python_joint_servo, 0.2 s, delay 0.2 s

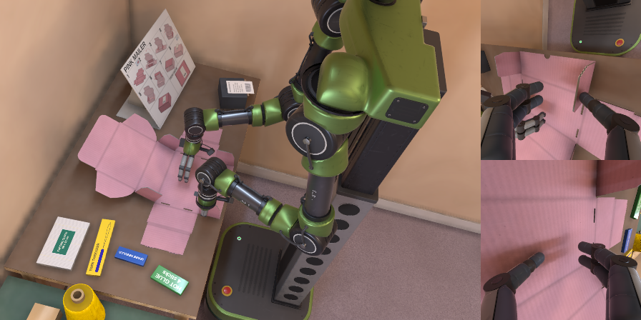R joints -19 -2 84 -6 -83 -69, 416 -38 36, 1 56 -83, 1 83 56, 51, tips 0 -34 145, 12 34 147, -12 34 147. L joints -24 -21 109 -8 -92 -67, 304 67 88, 0 -52 -85, 0 85 -52, 54, tips 0 37 145, 12 -35 146, -12 -35 146. Torso joints 762. Base. Camera 213 877 1372, 1 -62 -79, -97 -20 14
right.servo_j([-0.334, -0.041, 1.462, -0.102, -1.456, -1.212])
right.gripper.move(0.051)
right.move_thumb(0.000, -0.034, 0.145)
right.move_index(0.012, 0.034, 0.147)
right.move_middle(-0.012, 0.034, 0.147)
left.servo_j([-0.410, -0.358, 1.906, -0.136, -1.604, -1.162])
left.gripper.move(0.054)
left.move_thumb(0.000, 0.037, 0.145)
left.move_index(0.012, -0.035, 0.146)
left.move_middle(-0.012, -0.035, 0.146)
torso.move(0.762)
base.move(0.000, 0.000, 0.000)

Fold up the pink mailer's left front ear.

right.servo_j([-0.325, -0.038, 1.423, -0.087, -1.416, -1.223])
right.gripper.move(0.081)
right.move_thumb(0.000, -0.064, 0.145)
right.move_index(0.012, 0.035, 0.147)
right.move_middle(-0.012, 0.035, 0.147)
left.servo_j([-0.516, -0.294, 1.723, -0.005, -1.433, -1.055])
left.gripper.move(0.052)
left.move_thumb(0.000, 0.035, 0.145)
left.move_index(0.012, -0.035, 0.147)
left.move_middle(-0.012, -0.035, 0.147)
torso.move(0.761)
